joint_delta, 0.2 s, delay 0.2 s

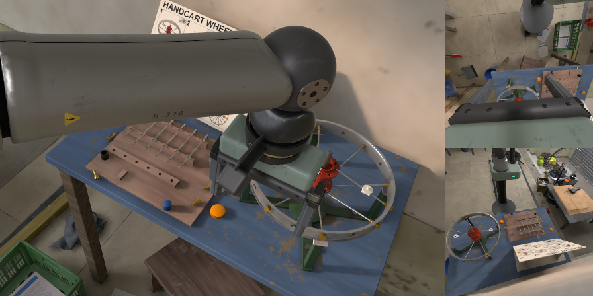R joints 27 4 -11 96 1 80 -37, 380 -254 441, 0 0 -100, 0 100 0, 110. Torso joints 550. Camera 55 -334 916, 61 26 -75, 48 -87 9

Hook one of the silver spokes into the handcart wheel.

R500499500500500500500500
